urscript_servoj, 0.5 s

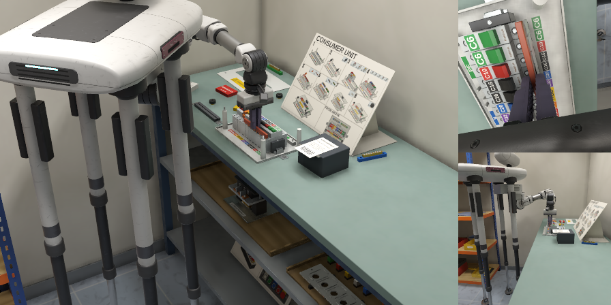R joints -6 104 84 135 76 84 2, 393 -299 81, 0 0 -100, -76 65 0, 6. Torso joints 613. Base. Camera -1425 -893 1077, 81 31 -50, 34 -94 -3
servoj([-0.1097, 1.8121, 1.4732, 2.3545, 1.3325, 1.4656, 0.0289])
rq_move(242)
set_torso([0.613])
set_base([0.000, 0.000, 0.0000])

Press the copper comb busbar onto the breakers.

servoj([-0.1045, 1.7985, 1.5099, 2.3580, 1.3669, 1.4490, 0.0256])
rq_move(255)
